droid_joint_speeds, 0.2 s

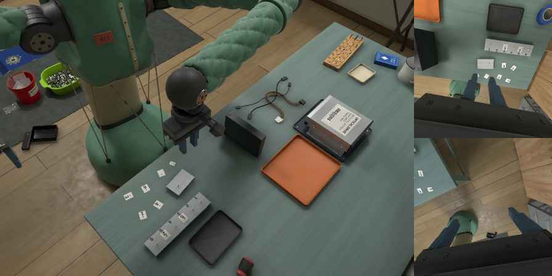R joints -6 118 16 115 118 -86 30, 593 -503 248, 0 0 -100, 0 -100 0, 110. L joints 111 21 -95 92 109 -92 78, 759 -67 222, -1 0 -100, 12 -99 0, 25. Torso joints 478. Camera 1177 -319 919, -47 35 -81, 57 82 3

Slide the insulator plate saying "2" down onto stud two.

[0.00, 0.00, 0.00, 0.01, 0.00, 0.00, 0.00, 0.00, -0.12, -0.36, -0.07, -0.45, -0.07, 0.08, 0.00, 0.77, 0.002]
